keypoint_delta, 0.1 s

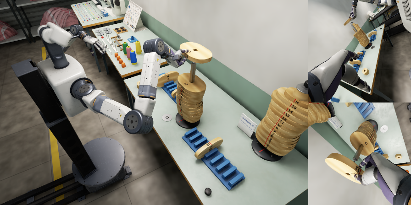R 133 476 842, 75 1 67, 0 100 -1, 7, tips 15 32 124, 16 63 125, 6 45 63, -10 43 56, -22 42 51. L -459 664 1252, 30 94 -17, -82 34 46, 96, tips 15 12 123, 21 -106 124, 4 -106 125, -13 -107 122, -28 -104 102. Base. Camera 998, -4 69 72, 100 6 0

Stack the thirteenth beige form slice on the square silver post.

R500504500500507500500493500t501520493i502480493r500499500l500500500 L500500500 B500500500
